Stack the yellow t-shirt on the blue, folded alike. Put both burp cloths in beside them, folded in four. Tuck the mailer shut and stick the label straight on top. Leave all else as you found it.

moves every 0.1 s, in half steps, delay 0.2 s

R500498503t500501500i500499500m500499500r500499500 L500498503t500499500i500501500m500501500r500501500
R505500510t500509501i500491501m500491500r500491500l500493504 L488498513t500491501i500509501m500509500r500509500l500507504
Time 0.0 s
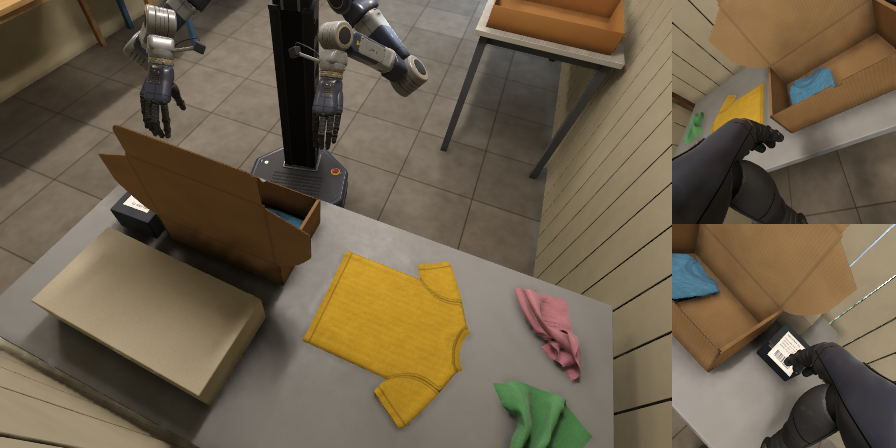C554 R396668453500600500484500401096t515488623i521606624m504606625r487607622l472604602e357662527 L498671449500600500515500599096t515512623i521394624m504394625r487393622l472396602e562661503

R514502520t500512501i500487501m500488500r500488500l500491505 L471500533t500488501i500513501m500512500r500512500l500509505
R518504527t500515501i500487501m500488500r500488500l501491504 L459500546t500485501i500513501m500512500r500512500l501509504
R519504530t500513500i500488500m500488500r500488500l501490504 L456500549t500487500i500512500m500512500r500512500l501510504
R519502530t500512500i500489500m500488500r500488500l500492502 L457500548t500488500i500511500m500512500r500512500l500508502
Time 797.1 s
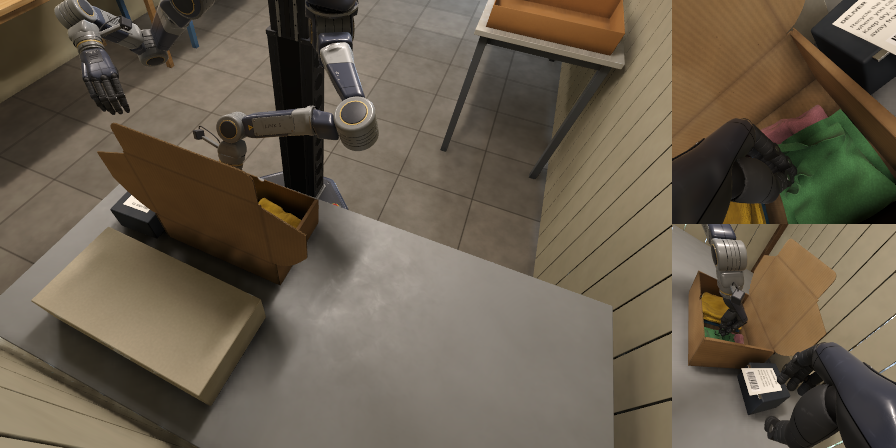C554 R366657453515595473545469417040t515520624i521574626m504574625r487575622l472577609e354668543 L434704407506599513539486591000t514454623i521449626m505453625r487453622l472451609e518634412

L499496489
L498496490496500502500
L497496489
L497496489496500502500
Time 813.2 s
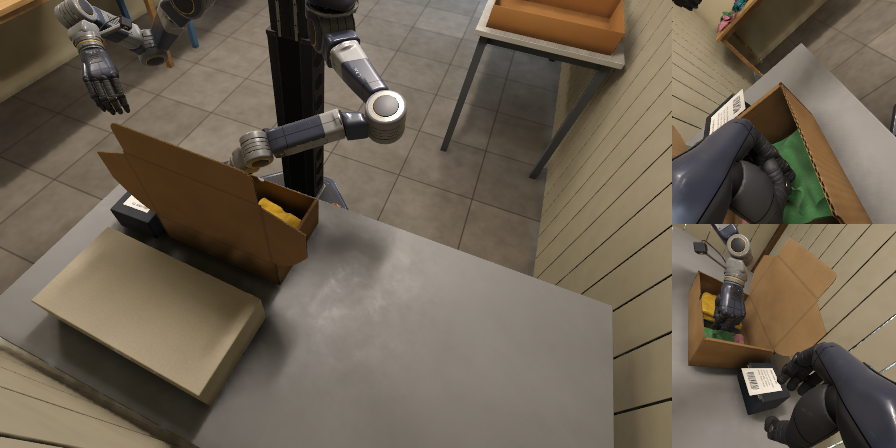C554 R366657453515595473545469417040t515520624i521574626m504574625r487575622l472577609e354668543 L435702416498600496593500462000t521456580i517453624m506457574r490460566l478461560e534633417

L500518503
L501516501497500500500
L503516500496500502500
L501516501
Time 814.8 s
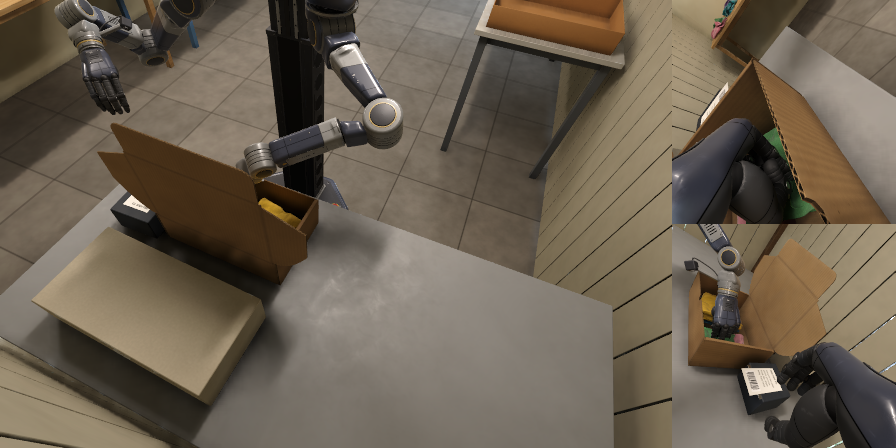C554 R366657453515595473545469417040t515520624i521574626m504574625r487575622l472577609e354668543 L434710411493598483591499460000t521456580i517453624m506457574r490460566l478461560e534638418

L500496494495500503500e500492497
L498496493495500503500e500492497
L500496492496500502500
L500496492495500503500
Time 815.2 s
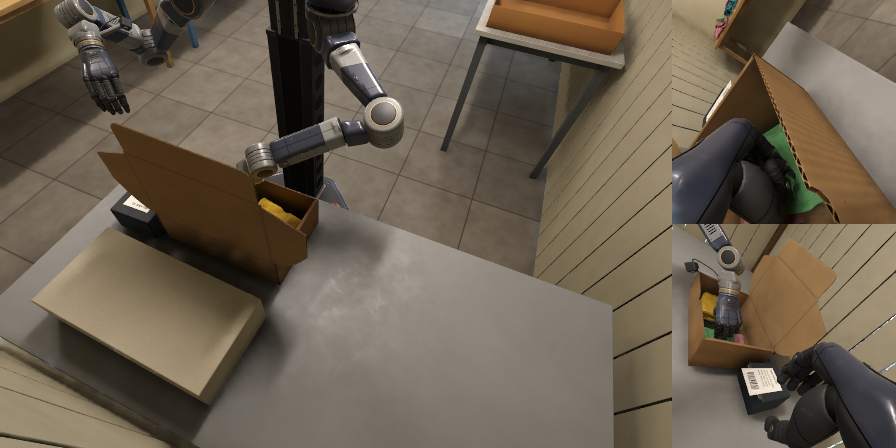C554 R366657453515595473545469417040t515520624i521574626m504574625r487575622l472577609e354668543 L434709409491597479592500460000t521456580i517453624m506457574r490460566l478461560e534638418

L500498492495500503500
L500498492496500502500
L501498490496500502500
L498498490496500502500
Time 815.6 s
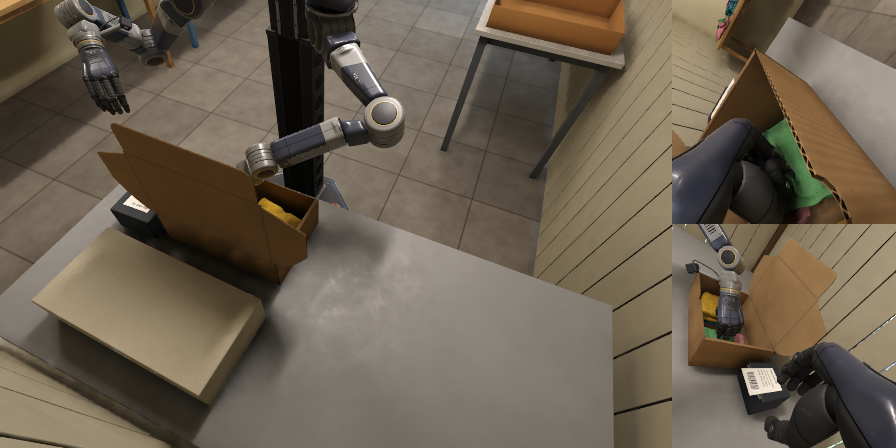C554 R366657453515595473545469417040t515520624i521574626m504574625r487575622l472577609e354668543 L433709406489596476592500460000t521456580i517453624m506457574r490460566l478461560e535638418

L498498490
L499496489497500500500
L499496489496500502500
L499498489
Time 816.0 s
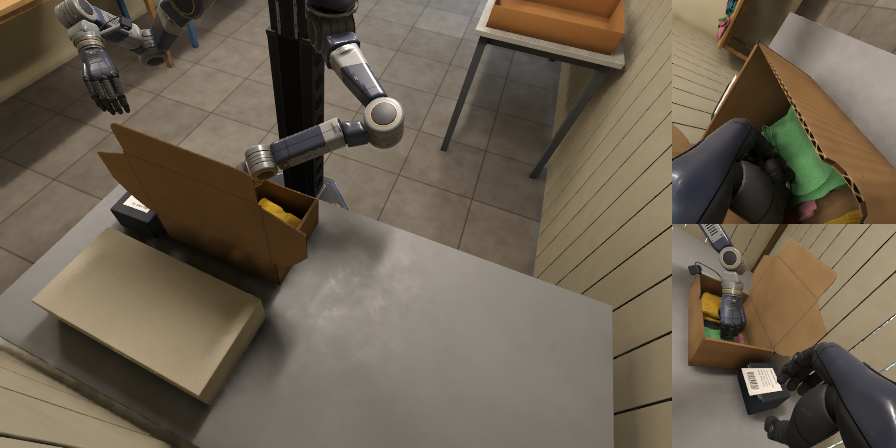C554 R366657453515595473545469417040t515520624i521574626m504574625r487575622l472577609e354668543 L433708404489596474592500460000t521456580i517453624m506457574r490460566l478461560e534638418

L499498489496500502500
L497496489
L497496489
hold
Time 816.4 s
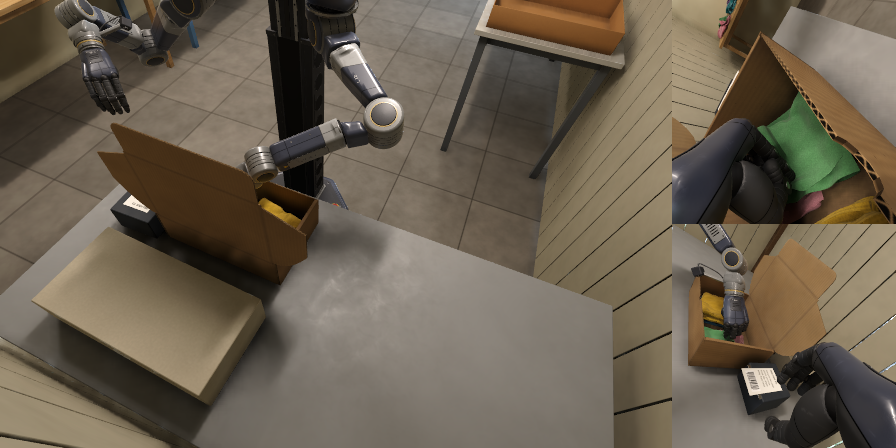C554 R366657453515595473545469417040t515520624i521574626m504574625r487575622l472577609e354668543 L432708401488595471592500460000t521456580i517453624m506457574r490460566l478461560e534638418

L501498499
hold
hold
L500498494
L498496490
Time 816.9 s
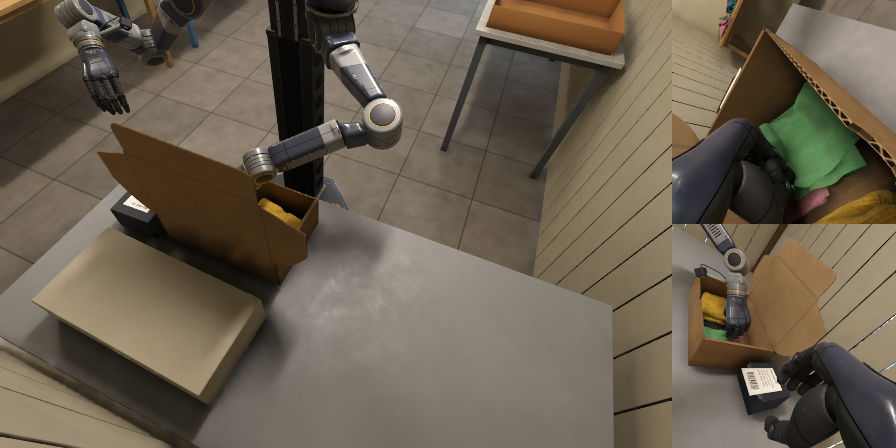C554 R366657453515595473545469417040t515520624i521574626m504574625r487575622l472577609e354668543 L432708400488595471592500460000t521456580i517453624m506457574r490460566l478461560e534639418

L497496489
L496494486
L498484490506496500500e493488493
L498472496511494497500
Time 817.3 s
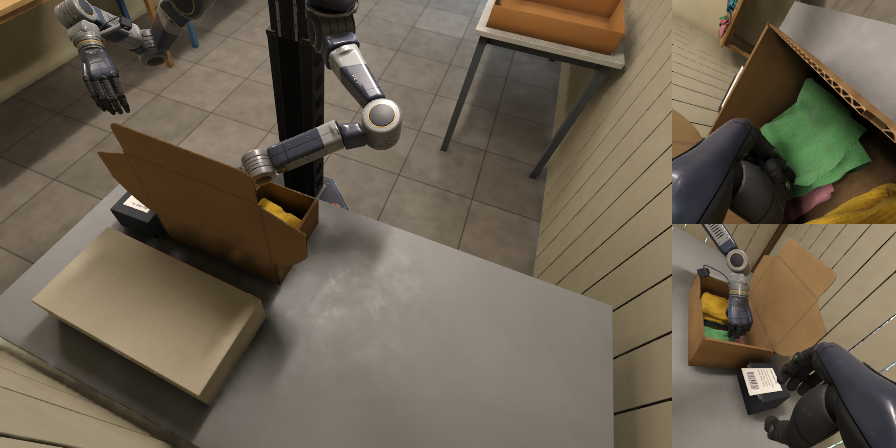C554 R366657453515595473545469417040t515520624i521574626m504574625r487575622l472577609e354668543 L431707397488595471592500460000t521456580i517453624m506457574r490460566l478461560e532639418

L500466497510492495500
L499466499510492495500
L499466499511492497500
L501466499511492497500
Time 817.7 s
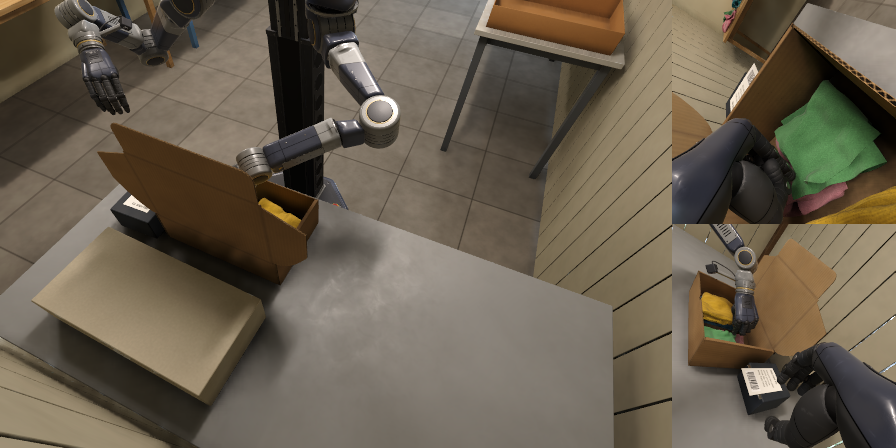C554 R366657453515595473545469417040t515520624i521574626m504574625r487575622l472577609e354668543 L431701396491597477593500464000t521456580i517453624m506457574r490460566l478461560e531634415

L505464507511484497500
L505460515513476498500e508464497
L507460519511472499500e514458499
L508460521511472499500e513460501
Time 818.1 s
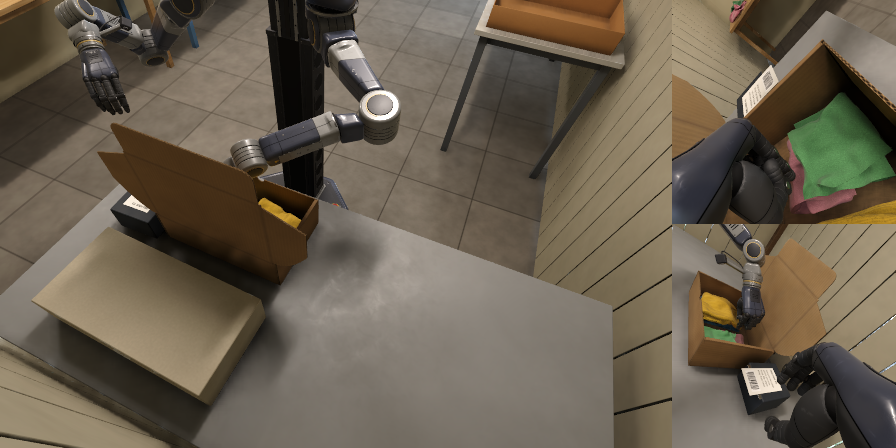C554 R366657453515595473545469417040t515520624i521574626m504574625r487575622l472577609e354668543 L431693397496599486597500474000t521456580i517453624m506457574r490460566l478461560e531628415

L510460519511472499500e510456501
L510460519511472499500e513460504
L510460519511472499500e512458505
L508464518510474498500e507462504
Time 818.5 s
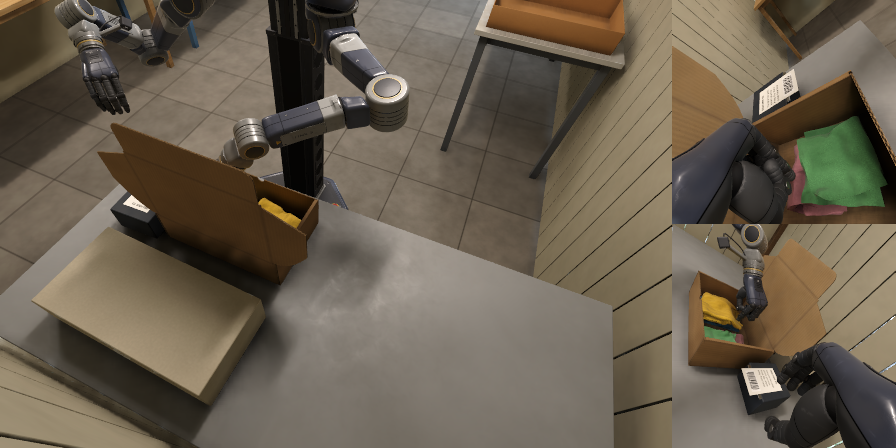C554 R366657453515595473545469417040t515520624i521574626m504574625r487575622l472577609e354668543 L433685401499600494600501496000t521456580i517453624m506457574r490460566l478461560e535619415

L505478512507484498500e501480501
Le500494500
hold
L501500501500500500500
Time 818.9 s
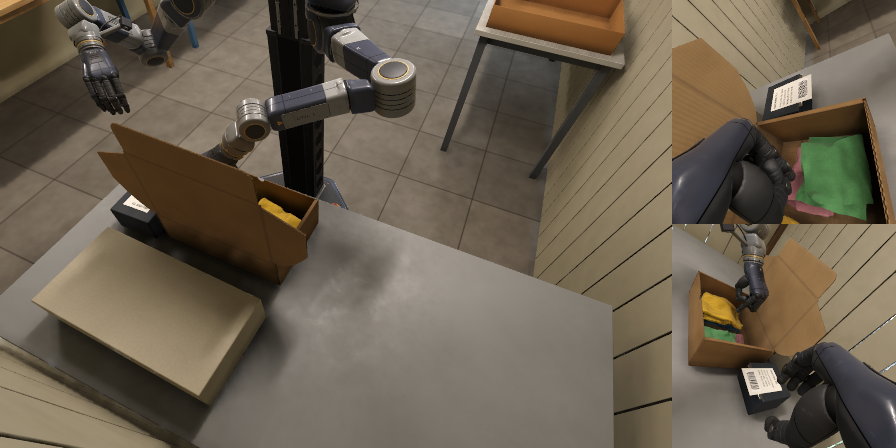C554 R366657453515595473545469417040t515520624i521574626m504574625r487575622l472577609e354668543 L434679405500600500599500511000t521456580i517453624m506457574r490460566l478461560e536613416

hold
L501500501
R500498503 L504496501500498500500
R492494503501506493500 L518472498500490503500
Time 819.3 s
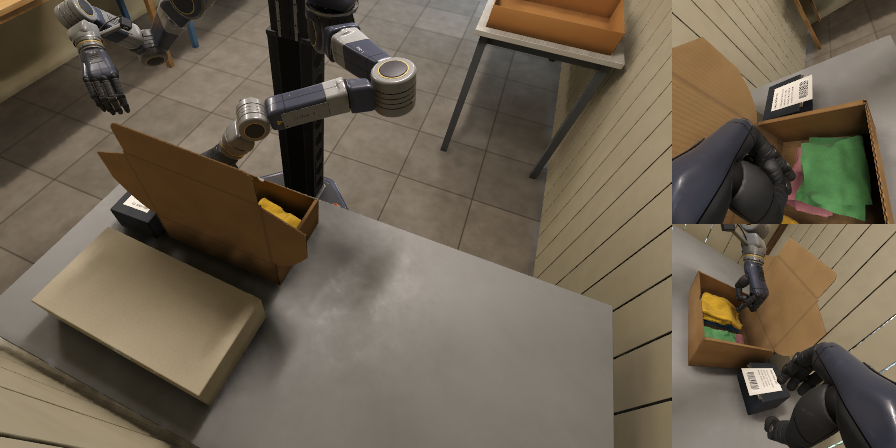C554 R366657453515595473545469417040t515520624i521574626m504574625r487575622l472577609e354668543 L434679405500600500599500511000t521456580i517453624m506457574r490460566l478461560e536613416

R485490505502512489500 L534446495497482506500
R483488507504514487500 L542436495498478509500e550462534
R482488505502514486500 L542434498498478509500e547464537
R482488505502514486500 L541436496499478507500e546488536
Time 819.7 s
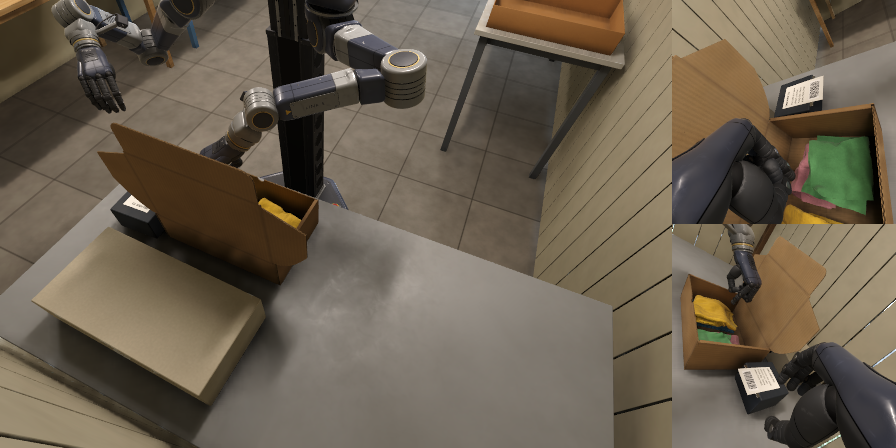C554 R363656454520594473537467413040t515520624i521574626m504574625r487575622l472577609e354668544 L440669403496600498597504523000t521456580i517453624m506457574r490460566l478461560e544607421

R482490505504512487500 L542442492499478507500e547502537
R483492504502510489500 L553460489503482511500e553516545
R485492502501510493500 L564478485506486514500e565534556
R486492504500510494500 L570488485507488517500e564546563
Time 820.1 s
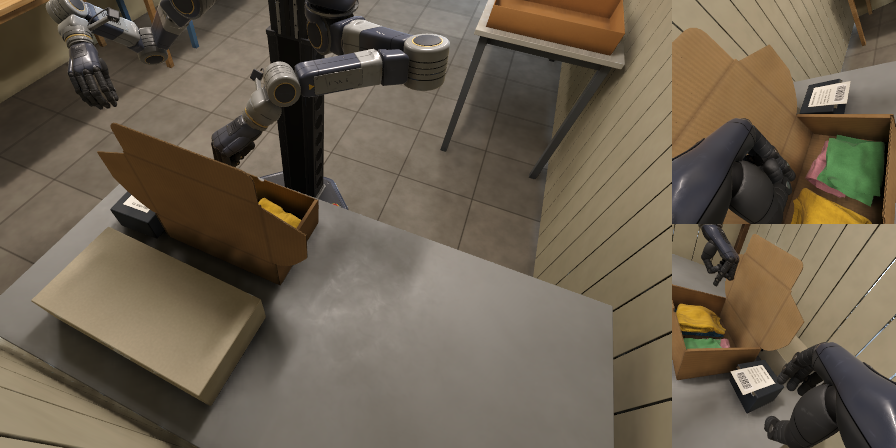C554 R359653454528592472524466409040t515520624i521574626m504574625r487575622l472577609e354668545 L451657401488599498591512539000t521456580i517453624m506457574r490460566l478461560e555606430

R488494505501508493500 L570490485508490518500e553548564
R486494506501508493500 L570490485508490518500
R485494505501508493500 L568488483507488517500
R483494504501508493500 L568488483507488517500
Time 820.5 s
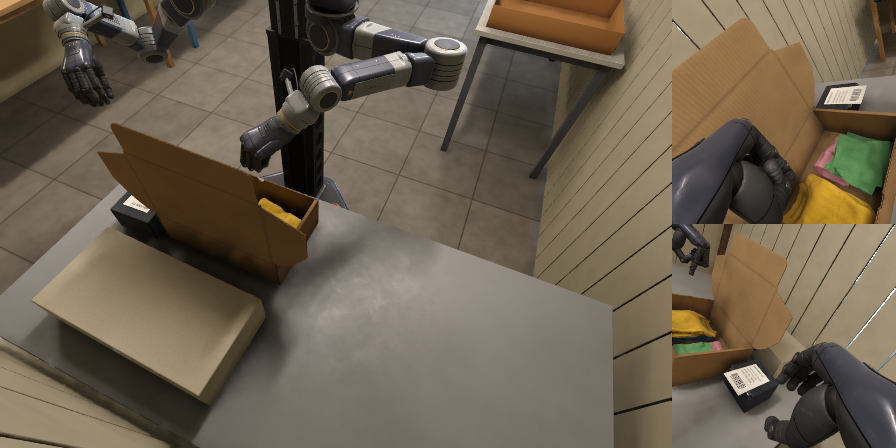C554 R356652455530591471517465408040t515520624i521574626m504574625r487575622l472577609e354668545 L464655398476597501586520547000t521456580i517453624m506457574r490460566l478461560e568618445

R485494505501510493500 L568490483507490517500e525544560
R486494504500510494500 L568490483507490517500e516534552
R486494504500508494500 L570490485507488517500
R485494505501508493500 L570490485507488517500
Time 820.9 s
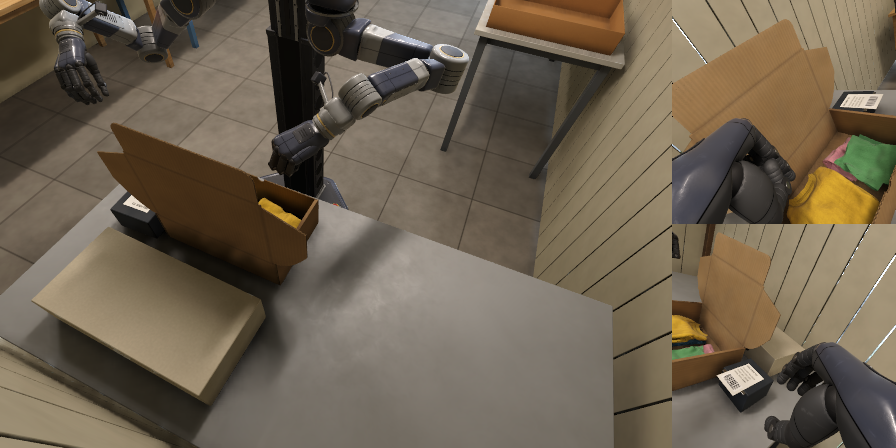C554 R353651455533589469509465407040t515520624i521574626m504574625r487575622l472577609e354667546 L479652394463593503578529555000t521456580i517453624m506457574r490460566l478461560e573628458

R485494505503508494500 L563490487508490515500
L536494492505494510500
L513498498
hold
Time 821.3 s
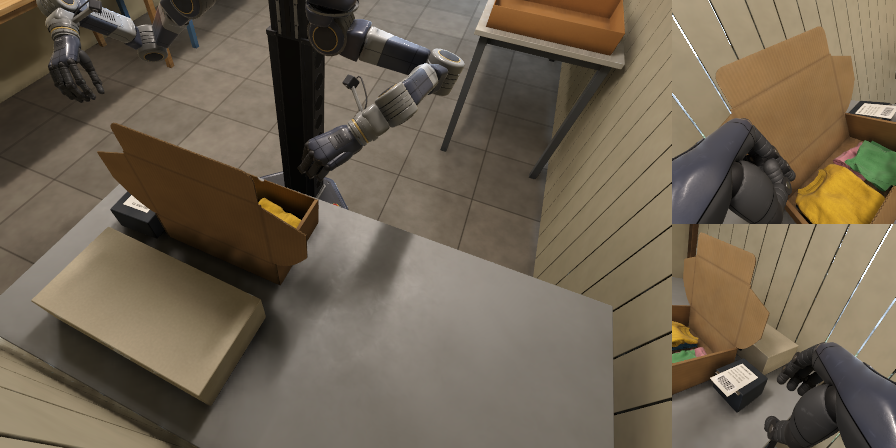C554 R350650456535588469503466406040t515520624i521574626m504574625r487575622l472577609e354667547 L491650391453588504570535562000t521456580i517453624m506457574r490460566l478461560e574635467

hold
hold
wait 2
L497498503
hold
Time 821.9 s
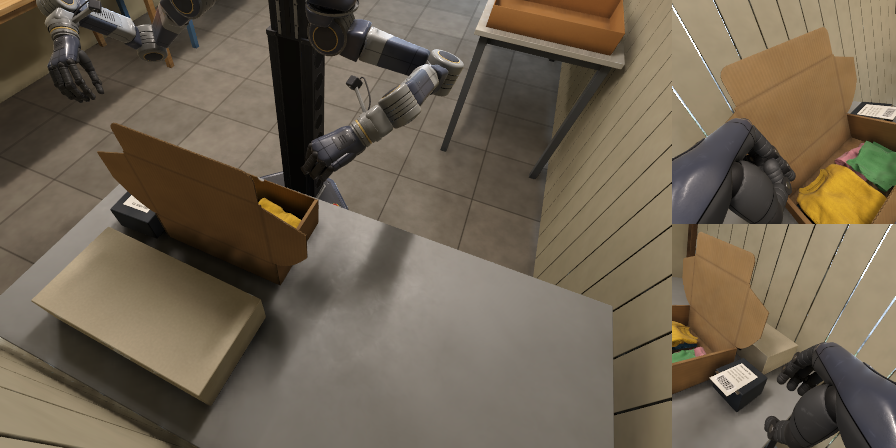C554 R350650456535589469503466406040t515520624i521574626m504574625r487575622l472577609e354667547 L491650391453588504570534562000t521456580i517453624m506457574r490460566l478461560e574635467

hold
R500498503 L501500501
hold
B501504500
B502515500
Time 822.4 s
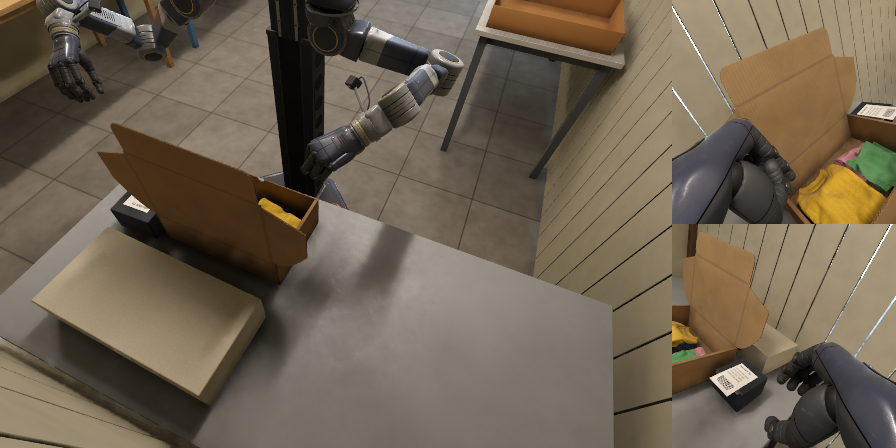C554 R350650456535589469503466406040t515520624i521574626m504574625r487575622l472577609e354666547 L491650391453588504570534562000t521456580i517453624m506457574r490460566l478461560e574635466

B504531500
R511496497500500500500 B505544500
B506551500
B507552500
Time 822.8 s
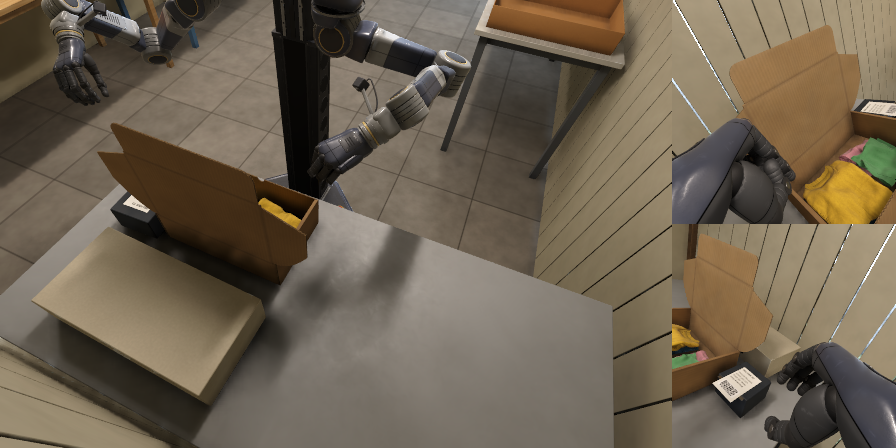C554 R362650448535588469502466406040t515520624i521574626m504574625r487575622l472577609e364666540 L504650383453588504570534562000t521456580i517453624m506457574r490460566l478461560e584635460

B506547500
B505536500
B503521500
R491502508
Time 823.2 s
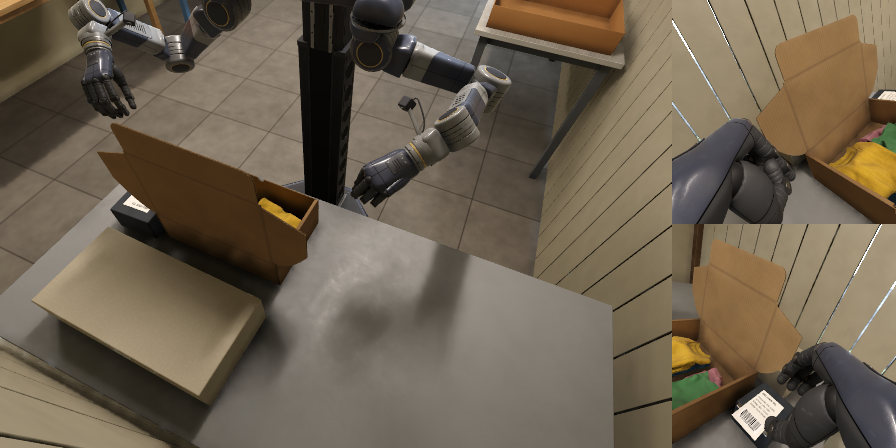C554 R380650438535589469503466406040t515520624i521574626m504574625r487575622l472577609e382667530 L522651373453588505570535562000t521456580i517453624m506457574r490460566l478461560e602635450

hold
hold
hold
hold
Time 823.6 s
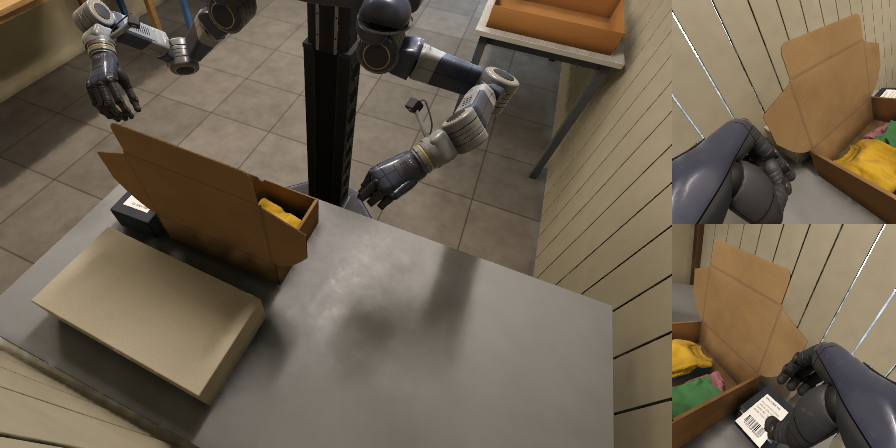C554 R378650439535588468502465406040t515520624i521574626m504574625r487575622l472577609e384667529 L520650374453588504571534562000t521456580i517453624m506457574r490460566l478461560e604635449

hold
hold
hold
hold
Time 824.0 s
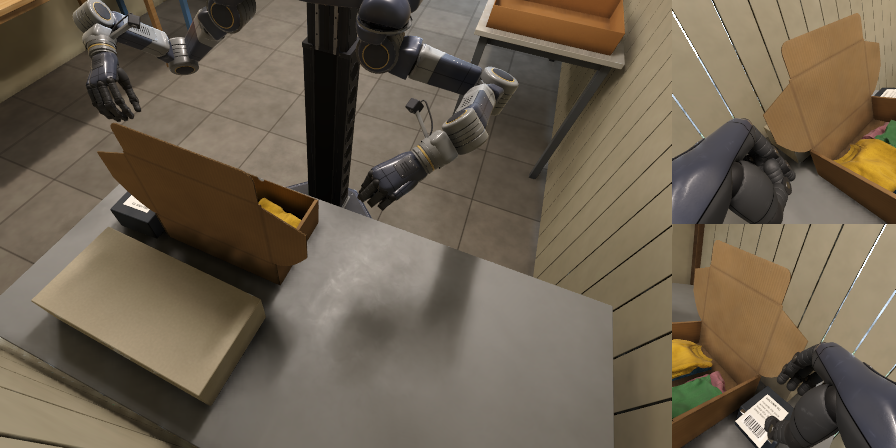C554 R380650438535588469503466406040t515520624i521574626m504574625r487575622l472577609e384667529 L521650373453588504570534562000t521456580i517453624m506457574r490460566l478461560e604635449

hold
Lt500500501i500497501
Lt499500512i499489503m500499507r500501503
Lt497514535i499470505m499493527r500501519l500502510
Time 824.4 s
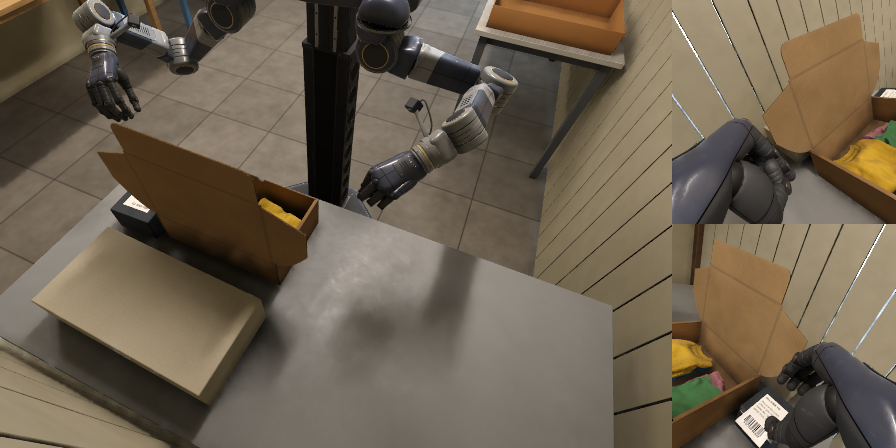C554 R380650438535588469503466406040t515520624i521574626m504574625r487575622l472577609e384667529 L521650373453588504570534562000t521456581i517452625m506457575r490460566l478461560e604635449

Lt495541541i502452501m498467545r498480546l499494534
Lt495553527i503455497m498444540r497445550l496464547
Lt498538508i504472495m500447520r498442532l492436530
Lt499520498r500460508l496447507
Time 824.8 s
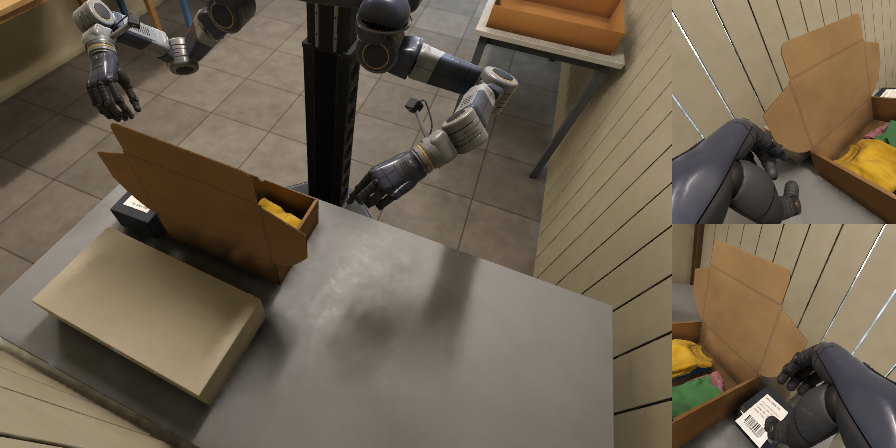C554 R380650438535588469502466406040t515520624i521574626m504574625r487575622l472577609e384667529 L521650373453588504570534562078t515500625i519401626m503413625r487425621l476440606e604635449

Lm500489499r501484499
Lr500489498l501491496
hold
Ll500496498
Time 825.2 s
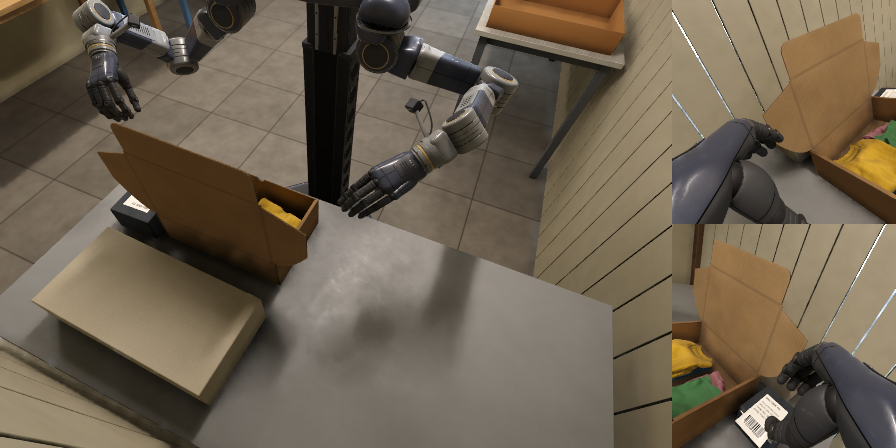C554 R380650438535588469502466406040t515520624i521574626m504574625r487575622l472577609e384667529 L521650373453588504570534562096t515512623i521395624m504394625r488397622l472399604e604635449

hold
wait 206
R488500489504502487500t500495500i500505499m500505500r500505500l500505500 L499500486512498508500t500491501i500509501m500505500r500506500l500503502
R478500477506504473500t500486500i500513499m500513500r500513500l500513500 L497500470525496514500
R473502470507506468500t500479500i500520500m500520500r500517500l501516498 L495502463529494515500t500493501m500505500r500505500l500503502
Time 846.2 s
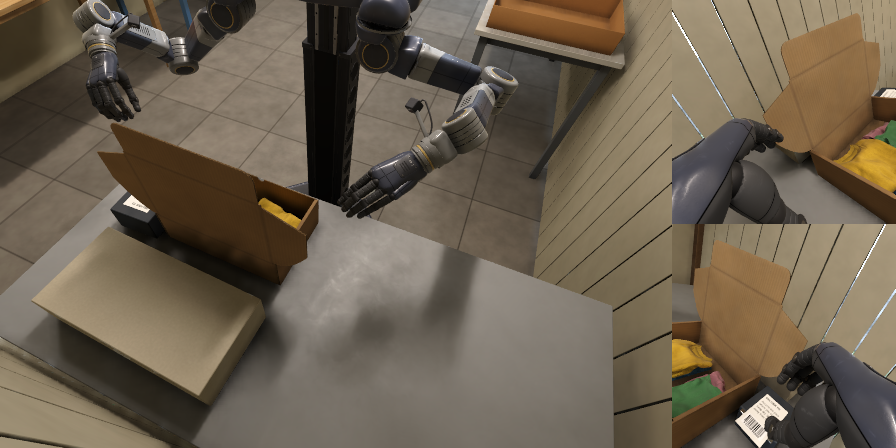C554 R379650437538587469501467406042t515518624i521576625m504576625r487576622l472578609e383666528 L521650372451587507569534564096t515510624i520398625m504395625r488395621l472396603e603636447

R472502472507506468500i500516500m500516500r500516500l501511497 L497502465528494514500m500505500r500505500l500504502
R473500476507506468500l500507497 L498500469526494516500t500495501i500502501m500502501l500504502
R475500477507506468500 L498498469526494516500t500499500i501500500m500503500e485502465
R475502474507506468500l500501500 L497500468528494517500t500501500e484498461
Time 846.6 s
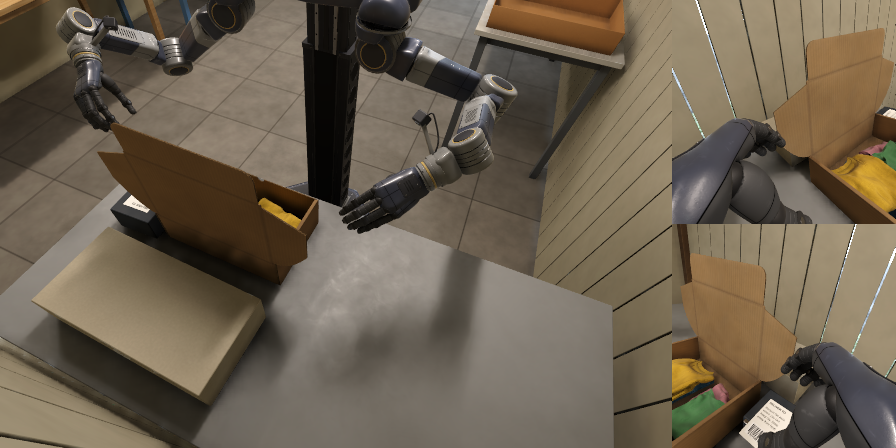C554 R374650431555578472491472404081t515499624i521595625m504595625r487595622l473594607e379664522 L520650365442579521564527572085t515503625i520404625m504402625r488402621l472401605e600637439

R473502473507506468500 L497502465528494517500
R475504474505506470500l500501500 L497502465526496516500
R476504473505506470500 L495502466526494516500
R480502469501510469500e496498480 L488504468525492520500
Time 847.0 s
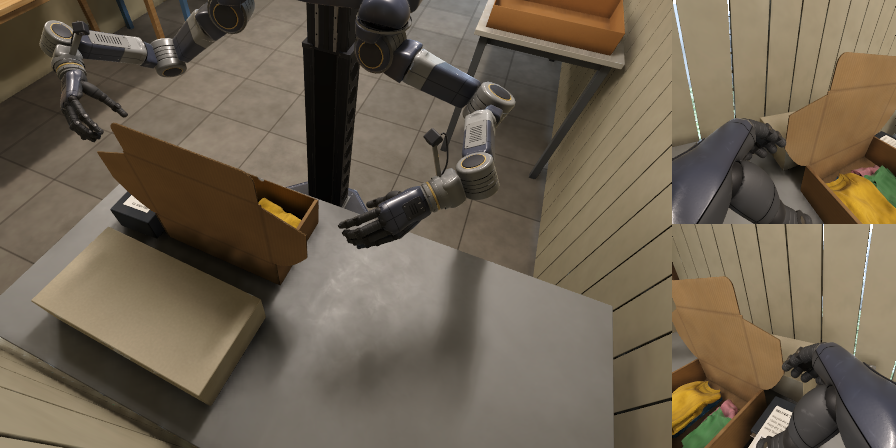C554 R369650425572564473481481404084t515497624i521596625m504596625r487597622l472596606e376662517 L518650358431564534557519580084t515503625i521404625m504403625r488403621l472403606e596637430

R485504465495514469500 L483504468521488524500
R488506465494514468500 L480504466518486524500
R487504464494514468500 L480504463518486524500
R487504464494516471500 L478506464520488526500e467540483
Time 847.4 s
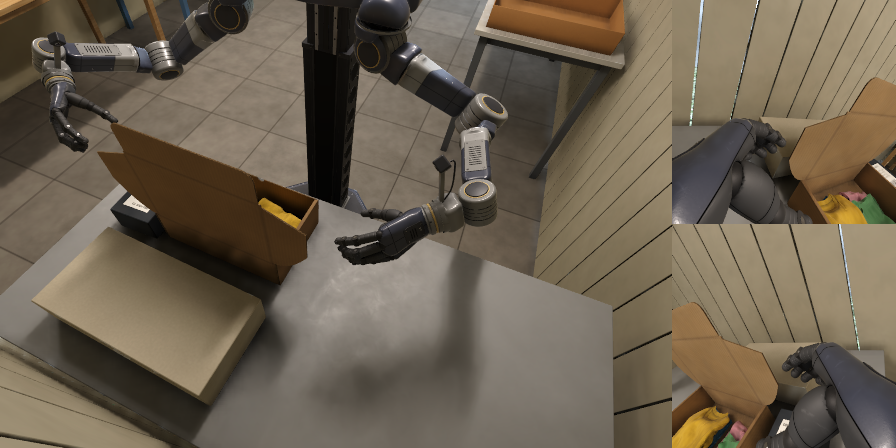C554 R364650416584542466468488406084t515497624i521596625m504596625r487597622l472597606e377663512 L514650349418543539547512587084t515503625i521404625m504404625r488403621l472403606e591642425

R490506464494516471500 L478506467520488526500e464544486
R490506464494514468500 L478504467520486526500e464544489
R490504464494514468500 L477504466520486526500e461542489
R488506462494514468500 L477504466518486524500
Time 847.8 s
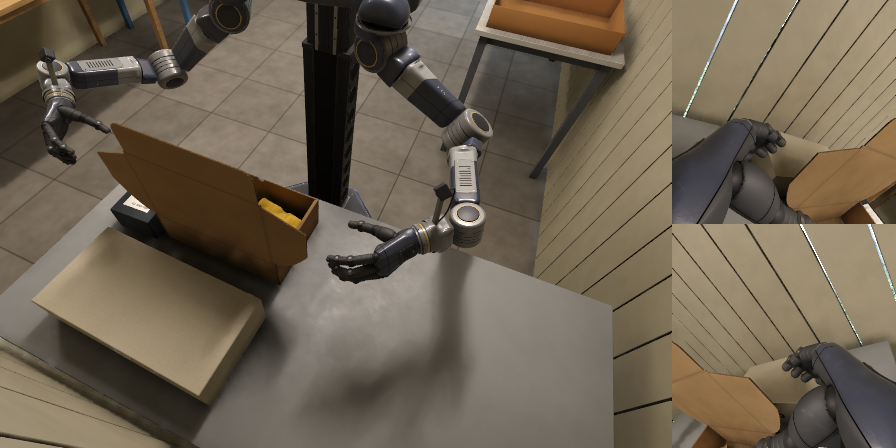C554 R362651408587523456457492410084t515497624i521596625m504596625r487597622l472597606e380667507 L510651342409522536538507592084t515503625i521404625m504404625r488403621l472403606e584652422

R491504462494514471500 L477504466517488523500
R494502462496508483500 L476502467511492515500e461524481
R495500461 L476500470
R492498461 L476498470
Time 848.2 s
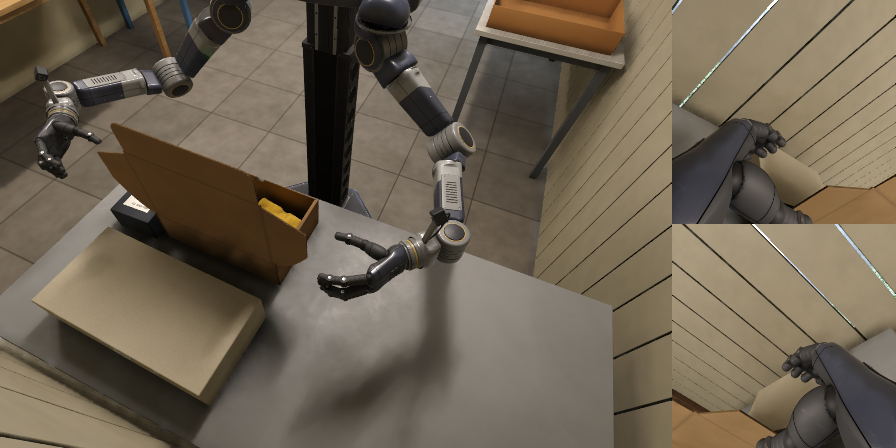C554 R360651399585501447447500415084t515497624i521596625m504596625r487597622l472597606e383670502 L504651333404501529529500596084t515503625i521404625m504404625r488403621l472403606e575658419

R492496461500502500500 L474496469
R495498461 L473498470
R498498463 L475498474
R510498474500498500500e493486481 L474498490500500500500e471502485
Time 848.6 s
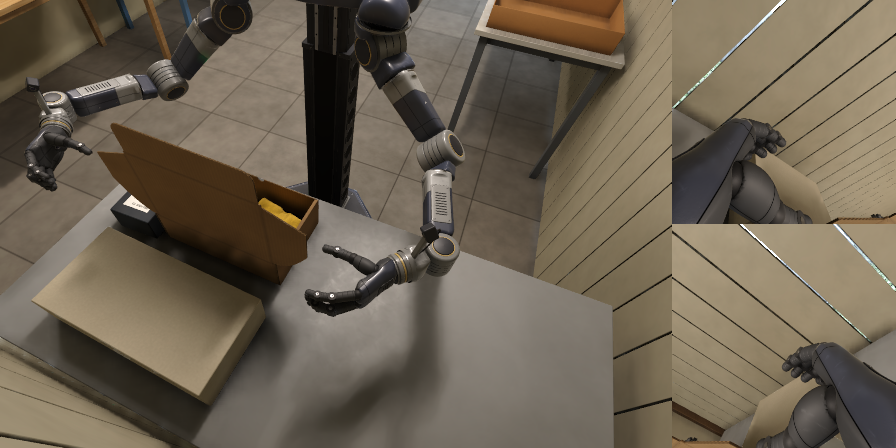C554 R358651388584500446446500416084t515497624i521596625m504596625r487597622l472597606e380666495 L498651325404500529529500596084t515503625i521404625m504404625r488403621l472403606e569656412

R523498486 L474498509500502500500
R528498493500498500500 L474498517500504500500
R531498493500496500500 L476498518
R531498490 L474498517500502500500
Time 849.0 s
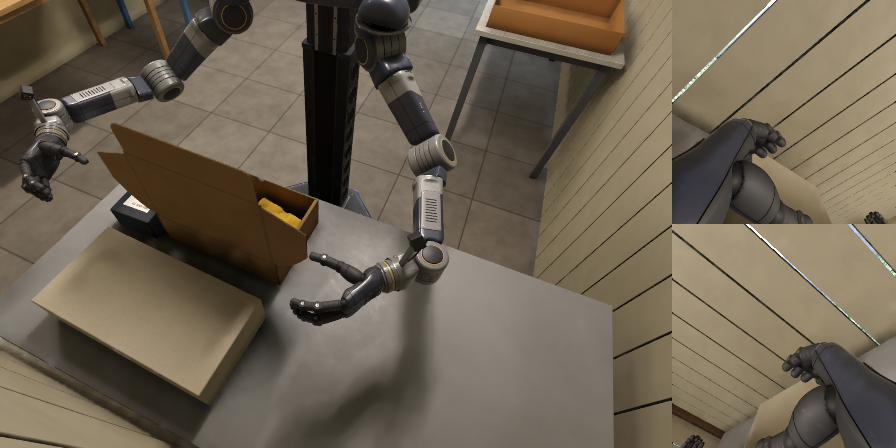C554 R361651384585500448448500415084t515497624i521596625m504596625r487597622l472597606e380666493 L492651325405500530530500595084t515503625i521404625m504404625r488403621l472403606e565657410

R531500490500496500500 L474500514500504500500
R529500491 L473500516
R526500491500498500500 L475498516500502500500
R517498496 L486498512500502500500
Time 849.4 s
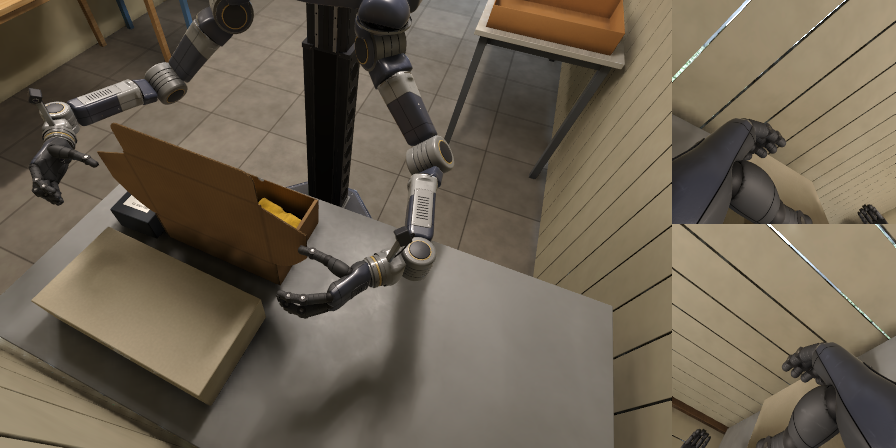C554 R368651381587500450450500413084t515497624i521596625m504596625r487597622l472597606e382667492 L486651328405500532532500595084t515503625i521404625m504404625r488403621l472403606e564659411

hold
L500498503
hold
hold
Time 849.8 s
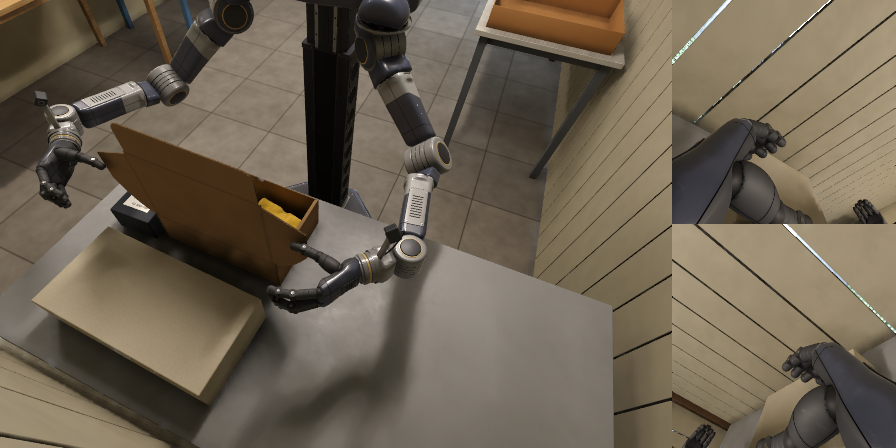C554 R370651381587500450450500413084t515497624i521596625m504596625r487597622l472597606e383668492 L484651329406500533533500594084t515503625i521404625m504404625r488403621l472403606e564659411

hold
hold
R500498503
L503498503
R500498503
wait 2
L503498508499502501500
L507498517
L508498521500502500500
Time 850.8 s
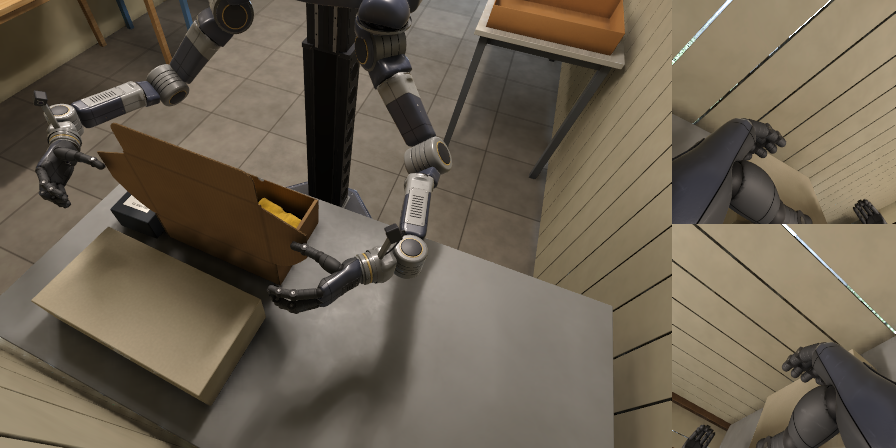C554 R370651381587500450450500413084t515497624i521596625m504596625r487597622l472597606e383668492 L484651329406500533533500594084t515503625i521404625m504404625r488403621l472403606e564659411

L508498521500504500500e512498505
L505498518500506500500
L504498517500506500500
L504500517500506500500
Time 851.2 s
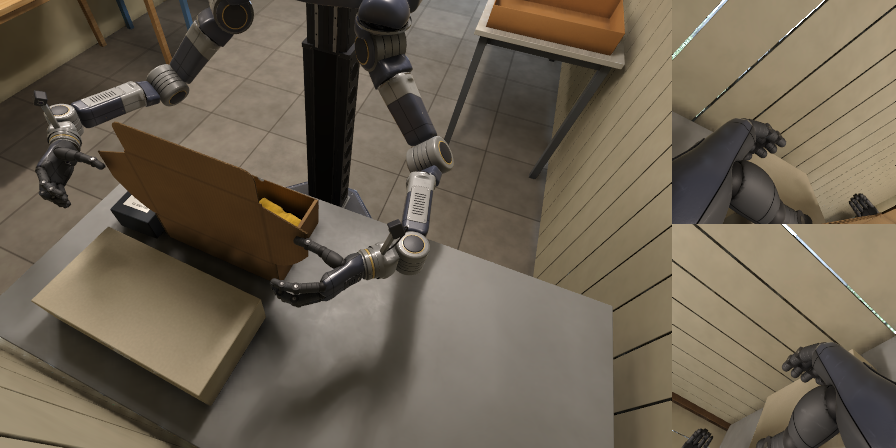C554 R370651381587500450450500413084t515497624i521596625m504596625r487597622l472597606e383668492 L486651333407500536536500593084t515502625i521404625m504404625r488403621l472403606e566660413

L502500518500506500500t500500499
L502498518500506500500
L502498518500506500500t500501499
L501498517500506500500
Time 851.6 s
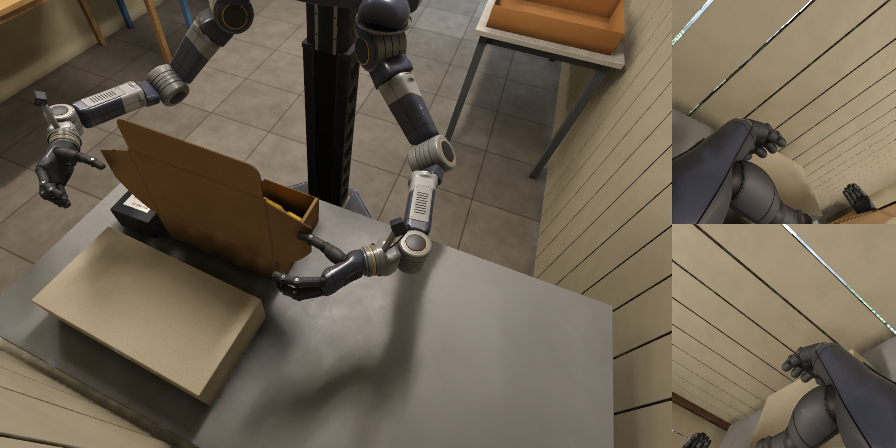C554 R370651381587500450450500413084t515497624i521596625m504596625r487597622l472597606e383668492 L486651337409500540540500591083t515502624i521404625m504404625r488403621l472403606e567660414

L500498518500506500500
L498498520500506500500t500501500
L500498518500506500500
L498498517500506500500t500502500
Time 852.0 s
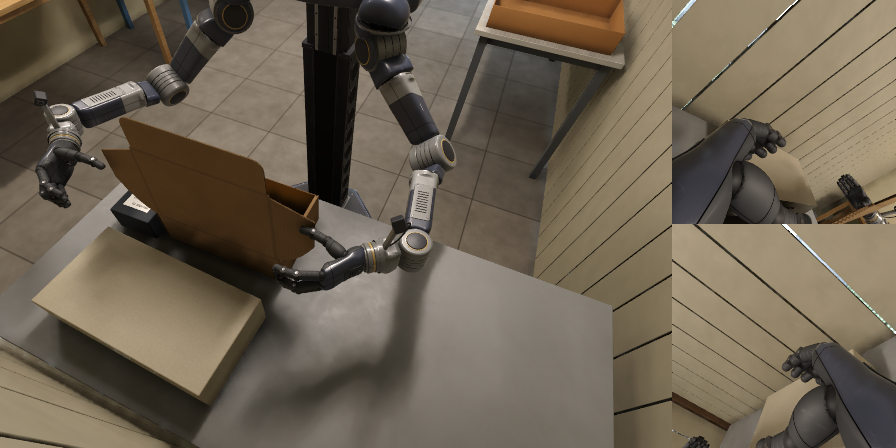C554 R370651381587500450450500413084t515497624i521596625m504596625r487597622l472597606e383668492 L486651340410500544544500590083t515502624i521404625m504404625r488403621l472403606e568661415

L497498519500506500500
L495500520500506500500
L495500520500506500500t500501500
L495498517497506500500
